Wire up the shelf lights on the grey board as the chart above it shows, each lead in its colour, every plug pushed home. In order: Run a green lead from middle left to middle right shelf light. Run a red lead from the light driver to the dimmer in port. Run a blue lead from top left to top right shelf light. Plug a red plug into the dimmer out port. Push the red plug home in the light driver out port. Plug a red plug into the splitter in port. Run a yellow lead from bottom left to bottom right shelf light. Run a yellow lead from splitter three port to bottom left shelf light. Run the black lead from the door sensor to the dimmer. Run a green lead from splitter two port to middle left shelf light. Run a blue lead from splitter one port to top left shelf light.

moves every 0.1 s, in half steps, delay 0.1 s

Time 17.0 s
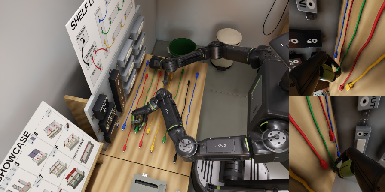C553 R511756507518571568403502524000t515538624i516559626m506545565r490541557l479540552e595723503 L483756396479570432595500470000t515462624i516441626m506456565r490459557l479460552e537715349

R514432476487488494500l500501499e500470514 L526432514500512510500t502484494i503518493m500499498l500499499
R508440477487480494500r499501499e503468517 L525446522504520511500r499499499
R502448476486472496500l500501499 L526460528508524511500t502485495i503517494r499498500
R500452478488470496500r499501499 L525468532511528510500
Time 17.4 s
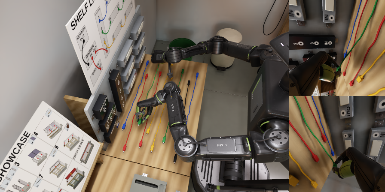C553 R513743502513577563401508511000t515537624i516559626m506545563r490542556l478541551e597717507 L488743401465569437591508459000t515463624i516441626m506455563r490458556l478458551e536711346

R499456480488468496500 L523470532513530510500r500499500
R499456480488466498500r500501500 L524472530513530510500
R499456480488468498500t502516494i502482493 L523472532513530510500
R501456480488468498500t502515495i502484494 L523472532513530510500
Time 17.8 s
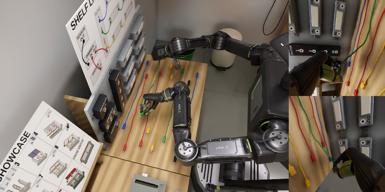C553 R512735498501581558401510488000t515537624i516559626m506545563r489543556l478542550e598714510 L492738408449571451580519443001t515463625i516441626m506455563r490457556l478458551e536710342

R499456480488466498500 L524472530513530510500
R499456482488466498500 L524472530513530508500
R499458482488468498500t503518493i503481492 L521472532513530508500
R497464483489468502500t503521492i504478491 L520474529513530508500e500492478
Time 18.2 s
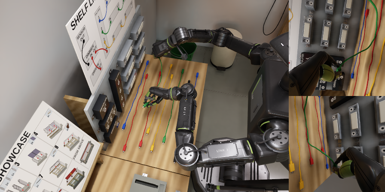C553 R512725493488587548409509460000t515537624i516559626m506545563r490543556l478542550e600709512 L496731418433570474561532427001t515463625i516441626m506455563r490457556l478458551e536710336

R496470487493470507500t504524490i505475489 L520476527511532508500
R497478491494470513500t504527488i505473488 L518476525507532507500
R495484495494470515500t505530486i506470485 L516476527505530505500
R494486497495470517500t505531485i507469484 L514476527507530505500
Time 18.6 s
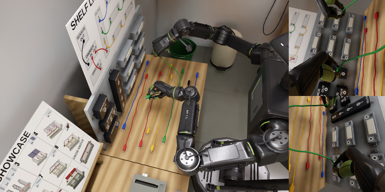C553 R510720490472588538421501439000t515537624i516559626m506545563r490543556l478542550e604710514 L500726426426567496541540418001t515463625i516441626m506455563r490457556l478458551e536708332

R494488497495470519500t504528487i505471486 L514478527507532505500
R495488495495470519500t504531485i506469484 L512478524505532505500t503482493i502517493
R494488497495472517500t504528487i506471486 L512476524505532505500t503484494i502516494
R492488497495472517500t504525489i505474488m500501500 L512476524505530505500t503481493i503519493
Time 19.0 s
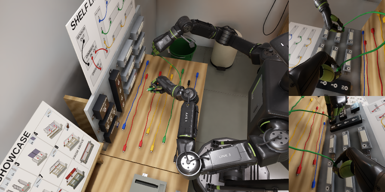C553 R507717489452584526438488423000t515538624i516559626m506545563r490543556l478542550e608713516 L502721433425563517518545412000t515463624i516441626m506455563r490457556l478458551e536707327

R492488497495470517500t504523490i504476489 L514478527507530505500t503483494i503517494e500486488
R492488499495470517500t503515495i503484494m500501499r500500499 L512480526505530505500t503484494i503516494
R488488498495472519500 L506480525505528505500t503483494i503517493
R479496503499476518500t502514495i502484494 L496480526504524501500t503484495i503516494
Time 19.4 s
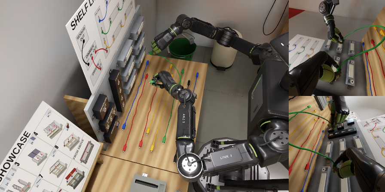C553 R505715489437577510459477412000t516537624i516559626m506546562r490543556l478542550e608716515 L505716440428559536496548413001t515463624i516441626m506455563r490457556l478458551e536703326

R473500506503480517500t502515495m500499501 L488482526503518496500
R475500506504486515500 L485486520501510494500t503482494i503517494
R481500505503494509500 L488492512501504494500t502484494i502516494
R490500500503498505500 L495494505
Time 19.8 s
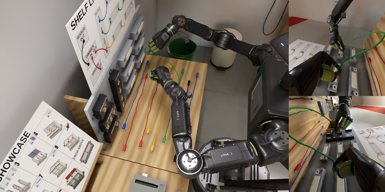C553 R499715490428570502473474407000t516536624i516559626m506545562r490543555l478542550e605717512 L502713445434560544488550414001t515463625i517441626m506455563r490457556l478458551e535699327

hold
hold
hold
hold
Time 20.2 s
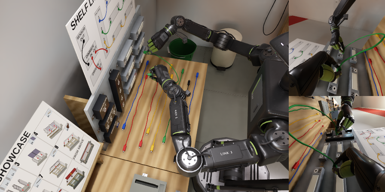C553 R498715490427568502474475407000t516536624i516559626m506545563r490543555l478542550e604718512 L502713446435561545488551415001t515463624i516441626m506455563r490457556l478458551e535698328

hold
hold
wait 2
R498496498
R494494497500498500500
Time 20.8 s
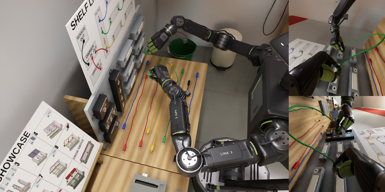C553 R497715490427568502474475407000t516536624i516559626m506545563r490543555l478542550e604718512 L502713446435561545488551415001t515463624i516441626m506455563r490457556l478458551e535698328

R488492496
R486492496500498500500
R488494496
R490494496
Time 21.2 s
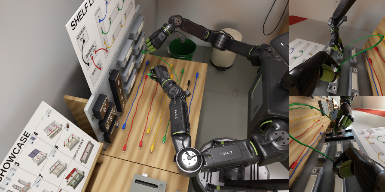C553 R494714490427568501475475406000t516536624i516559626m506545563r490543555l478542550e601716510 L502713446435561545488551415001t515463624i516441626m506455563r490457556l478458551e535698328

R492494499
R494496501
R496498501
R496498499500498502500
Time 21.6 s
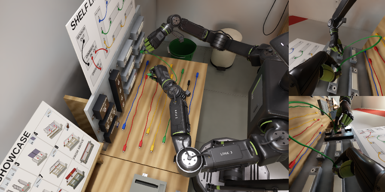C553 R493714490427568501476475406000t516536624i516559626m506545563r490543555l478542550e599716509 L502713446435561545488551415001t515463624i516441626m506455563r490457556l478458551e535698328

R494498501502496502500t502518494i503483494
R493498503502496502500t502521492i504480492 L500498498
R493498503500496500500t502524490i504477490
R494498501500496500500t502526488i504474488
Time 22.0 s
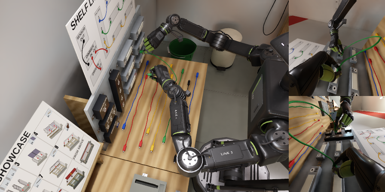C553 R492714491427568498479475406000t517537624i519559626m506545563r490543555l478542550e597715508 L502713446435561545488551415001t515463624i516441626m506455563r490457556l478458551e535698328

Rt502529487i502471486
Rt502531485i503468483
R496498499
Rt503531485
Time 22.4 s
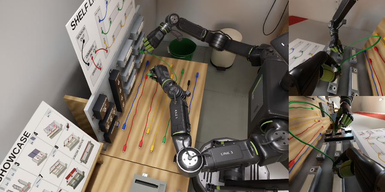C553 R492713491427568497480475405000t517538624i516559626m506545563r490543555l478542550e597715508 L502713446435561545488551415001t515463624i516441626m506455563r490457556l478458551e535698328

hold
L500498498
hold
R496498499502498502500
R494498501501494504500
R491498503500494502500
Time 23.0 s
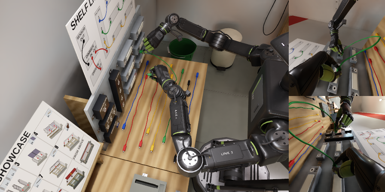C553 R492713491426567496482475405000t517538624i516559626m506545563r490543555l478542550e596715507 L502713446435561545488551415001t515463624i516441626m506455563r490457556l478458551e535698328

R491500503500496502500
R489500502502498502500
R488500502
R485498504
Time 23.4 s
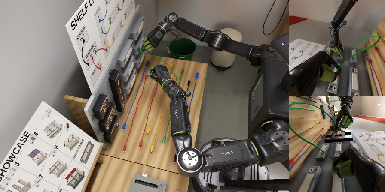C553 R491713491426567494486475404000t518538624i516559626m506545563r490543555l478542550e594714506 L502712446435561545488551415001t515463624i516441626m506455563r490457556l478458551e535698328

R485500504t500530485
hold
hold
hold
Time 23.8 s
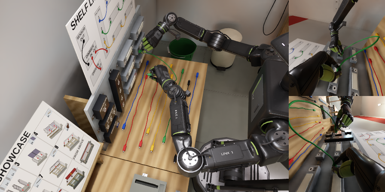C553 R490713491426567494486475404000t518538624i516559626m506545563r490543555l478542550e594713506 L502713446435561545488551415001t515463624i516441626m506455563r490457556l478458551e535698328

hold
hold
hold
R496500499t499530485
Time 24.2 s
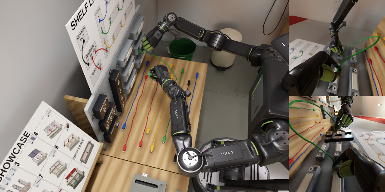C553 R490713491426567494486475404000t519538624i516559626m506545563r490543555l478542550e594713506 L502713446435561545488551415001t515463624i516441626m506455563r490457556l478458551e535698328

R500500498
R503500496
R505500497t499523490i504475489
Rt500508497i501491497
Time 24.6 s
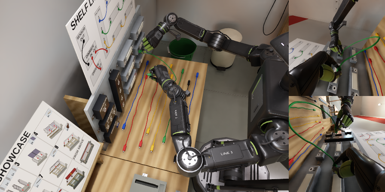C553 R490713491425566494485475404000t517538624i516559626m506545563r490543555l478542550e594714507 L502713446435561545488551415001t515463624i516441626m506455563r490457556l478458551e535698328

R503498496t501499500i500501500
Rt501497500i499503500
Rt501496500i500505500
Rt500490500i500509499m500499505r500497503l501498502
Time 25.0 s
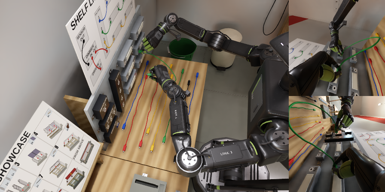C553 R491714491425566494485475404004t517534624i516562626m506545563r490543555l478542550e595714507 L502713446435561545488551415001t515463624i516441626m506455563r490457556l478458551e535698328

Rt499491500i500507499m500499504r500498506l501498505
Rt498494500i499503500m500499508r500499505
Rm500500506r500500507l500499506
R509492497m500500503
